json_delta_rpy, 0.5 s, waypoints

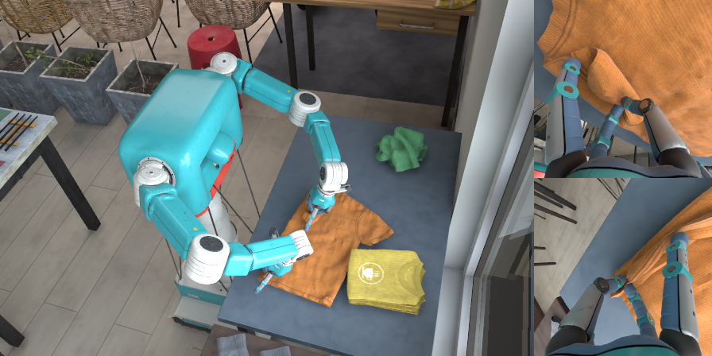R 354 -275 28, -53 0 -85, 84 -11 -52, 0, tips 0 -4 124, 81 0 120, 0 9 123, -75 0 122. L 440 -19 36, -31 -1 -95, 94 -13 -30, 0, tips 0 5 123, 75 0 122, 0 -8 124, -83 0 119. Base. Camera 766 -1003 1369, -30 60 -74, 94 32 -12

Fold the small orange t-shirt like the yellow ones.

{"right": {"position": {"x": 11.0, "y": -0.6, "z": 0.6}, "thumb": {"thumb_x": 0.0, "thumb_y": 31.7, "thumb_z": -29.2}, "index": {"index_x": 3.3, "index_y": 0.0, "index_z": -2.5}, "middle": {"middle_x": 0.0, "middle_y": -41.2, "middle_z": -41.1}, "ring": {"ring_x": -0.5, "ring_y": 0.0, "ring_z": 0.2}}, "left": {"position": {"x": 12.4, "y": -2.1, "z": 0.5}, "rotation": {"roll": 0.0, "pitch": 0.1, "yaw": 0.0}, "thumb": {"thumb_x": 0.0, "thumb_y": -31.1, "thumb_z": -27.7}, "index": {"index_x": -0.1, "index_y": 0.0, "index_z": 0.1}, "middle": {"middle_x": 0.0, "middle_y": 41.1, "middle_z": -43.0}, "ring": {"ring_x": -2.0, "ring_y": 0.0, "ring_z": -1.7}}, "base": {"forward": 0.1, "left": 0.0, "turn_left": 0.0}}
